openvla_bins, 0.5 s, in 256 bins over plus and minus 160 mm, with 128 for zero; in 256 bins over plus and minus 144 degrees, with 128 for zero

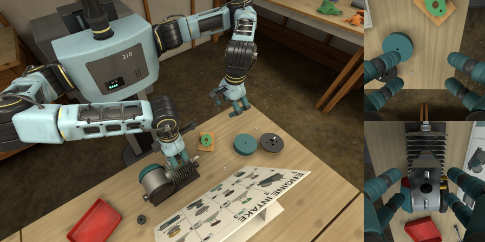R -27 117 599, 7 60 80, 54 65 -53, 54, tips 18 -35 131, 19 35 131, -19 34 131, -19 -35 131. L 169 -47 660, 7 60 80, -54 -65 54, 49, tips 18 32 117, 19 -33 118, -19 -34 119, -19 34 119. Base. Camera 723, -7 -60 -79

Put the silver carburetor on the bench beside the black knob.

128 128 128 128 128 128 123 128 128 128 128 128 128 128 128 128 128 128 128 128 128 128 128 128 128 77 128 126 127 128 132 128 128 132 128 128 124 128 128 128 128
